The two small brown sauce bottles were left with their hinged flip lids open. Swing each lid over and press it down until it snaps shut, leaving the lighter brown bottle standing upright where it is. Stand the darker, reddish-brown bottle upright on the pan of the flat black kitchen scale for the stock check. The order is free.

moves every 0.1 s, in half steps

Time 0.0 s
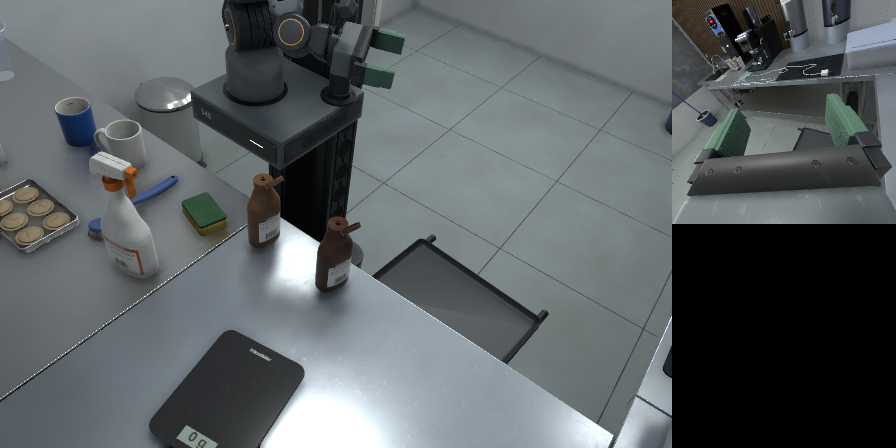C544 R539630485597508478477517404094e464569554

R500500500500500500460
R496504495503504503460
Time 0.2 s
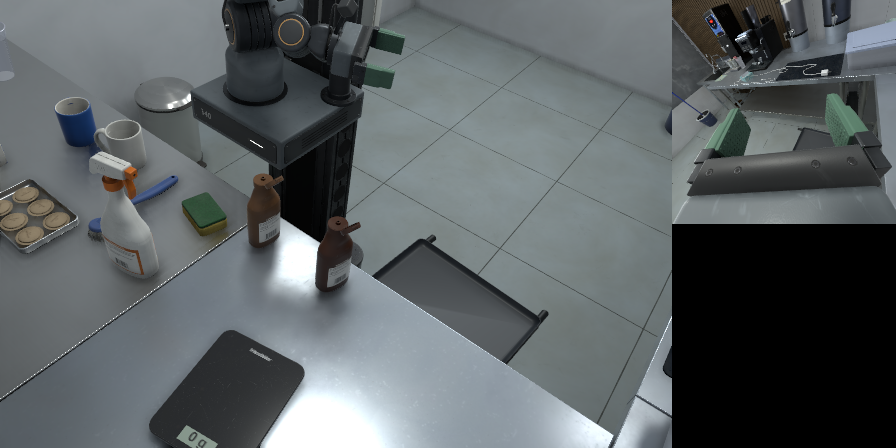C544 R539630485597508478476517404094e464569554

R489510484507510508460
R480514475512518513500
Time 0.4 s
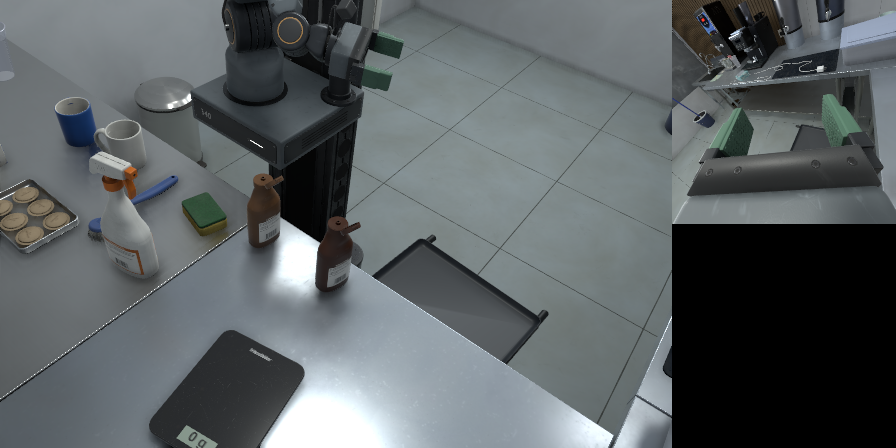C544 R537631483596512473471519406081e464569555

R473520466515524516460
R470522463518528518460
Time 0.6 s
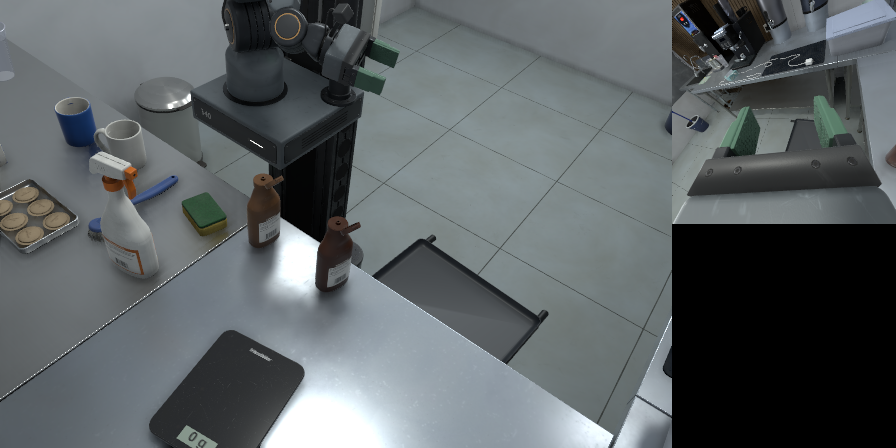C544 R534634480592520466462523410063e463569556

R467524460518530518460
R467524458518530518460
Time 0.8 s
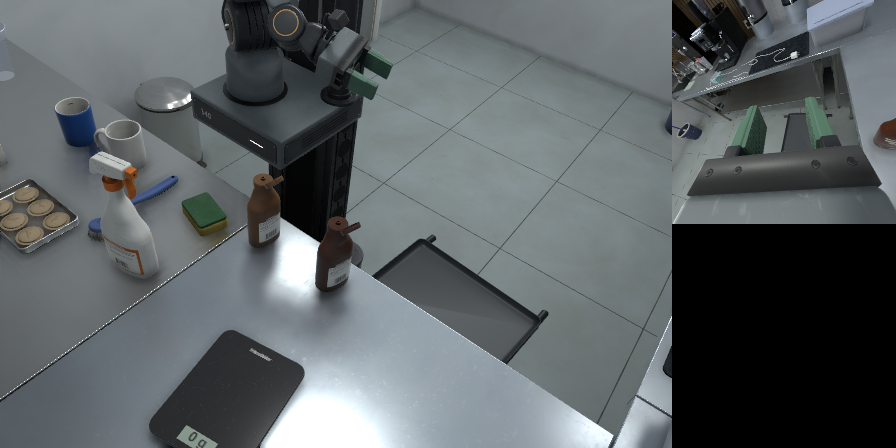C544 R531636475586528458451526417045e463569558

R467522458517532516460
R467522460517532514460
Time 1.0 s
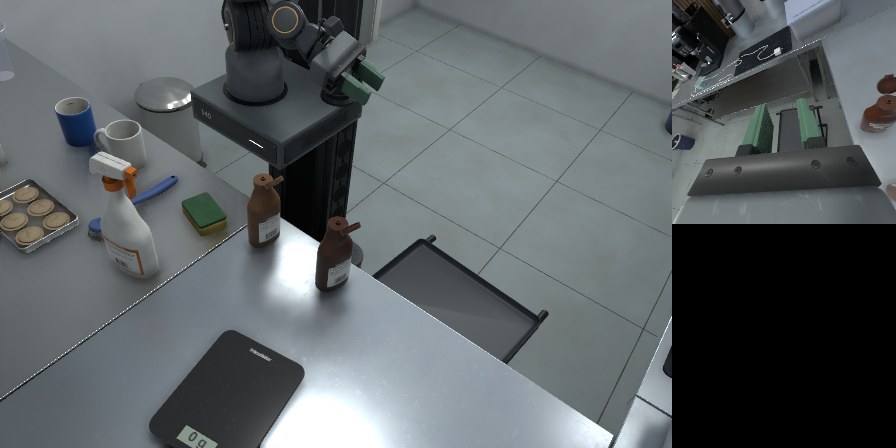C544 R527639471579536450440528425027e462569558

R465522460519532513500
R465522458519532513500
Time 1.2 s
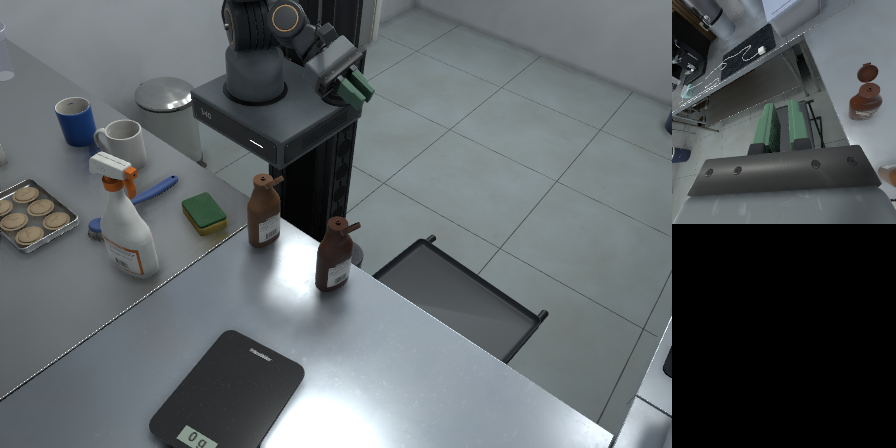C544 R525640468573541446433529432014e463569558

R465522458517532514500
R465522460517532514500
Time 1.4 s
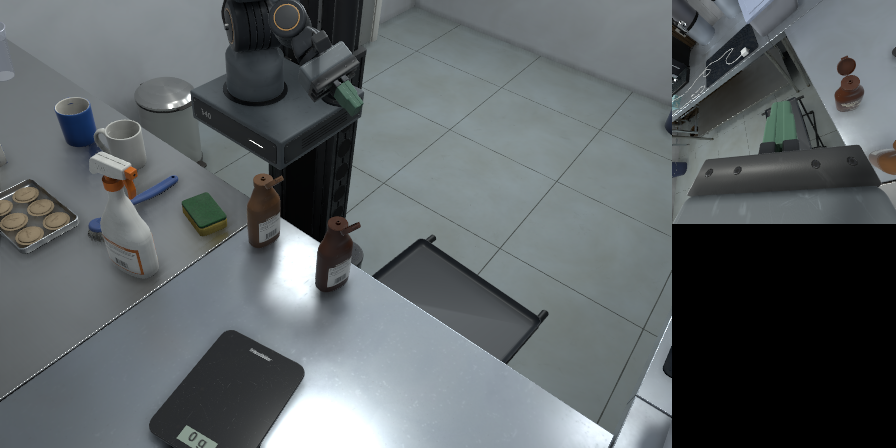C544 R520643462562550440422529444000e463569557

R464522463516534512500
R464522463514534512500
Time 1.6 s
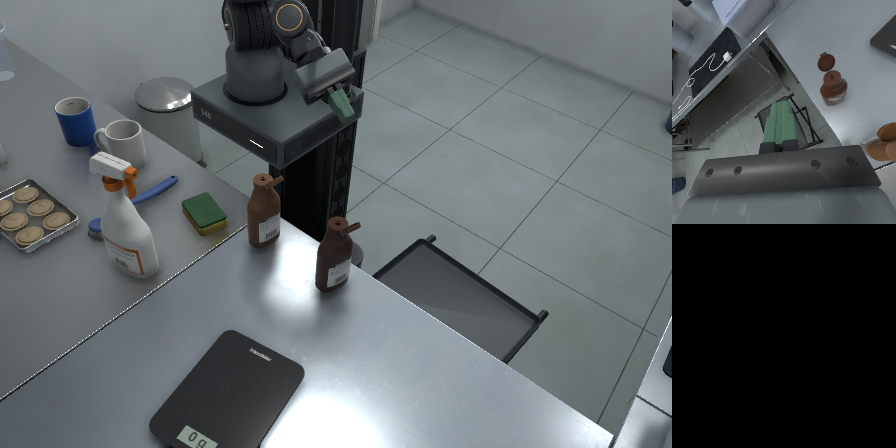C544 R516646458552556436415529456000e464569555

R466522462514534512500
R466522462512534513500
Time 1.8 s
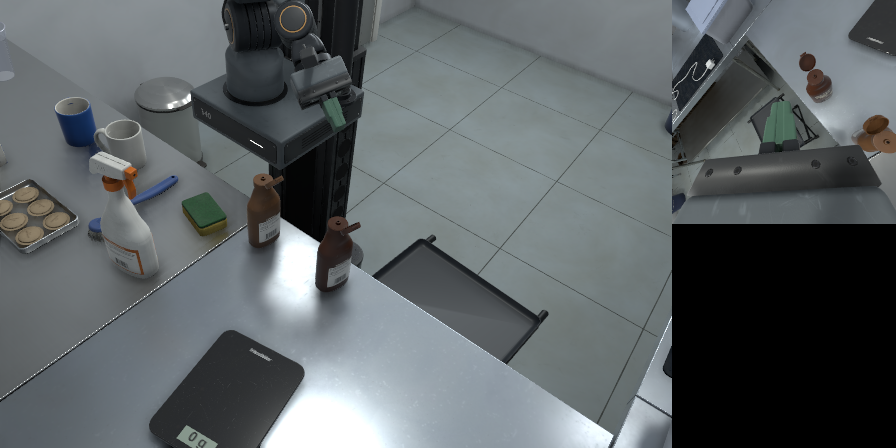C544 R512648454541562433409526469000e465569553

R466520464512534511500
R465522467512536511500
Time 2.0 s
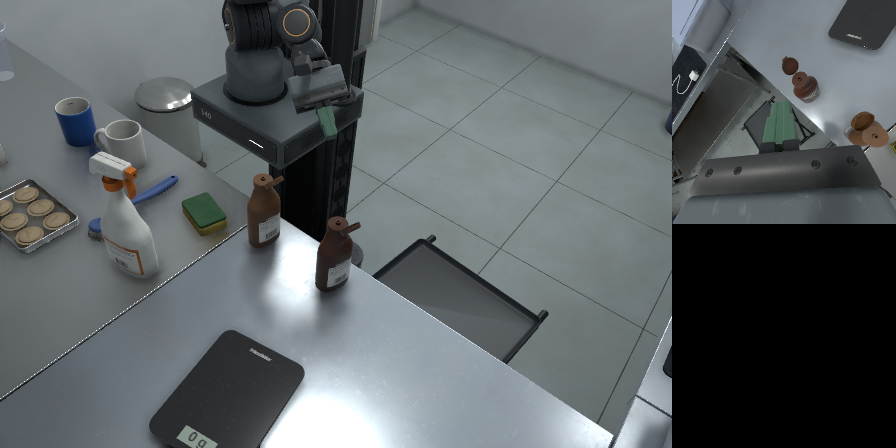C544 R509651450530566431405524481000e466569550

R467522466510536512500
R468520468508536512500
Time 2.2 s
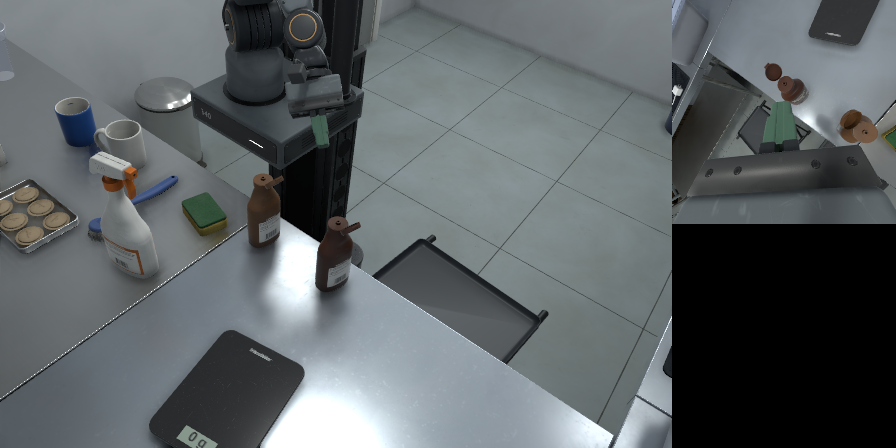C544 R505653447518570430402520495000e468569546

R470520469508536512500
R471520473508536512500
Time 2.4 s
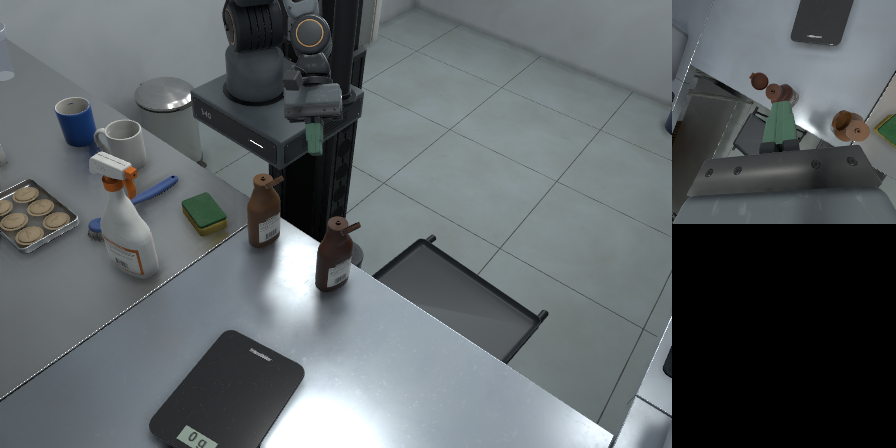C544 R502655444505572431402515508000e470569542

R471522473506536515500
R472520477505536515500
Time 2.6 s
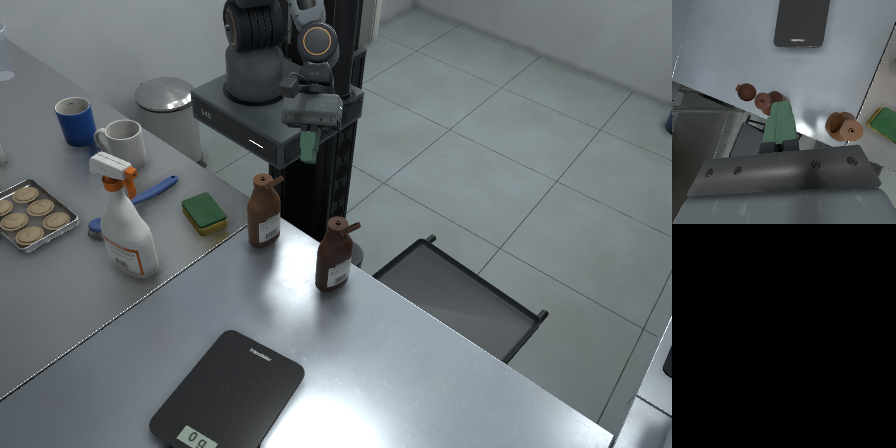C544 R499658441492574433403509521000e472570538

R475520478502536514500
R480518483500530513500
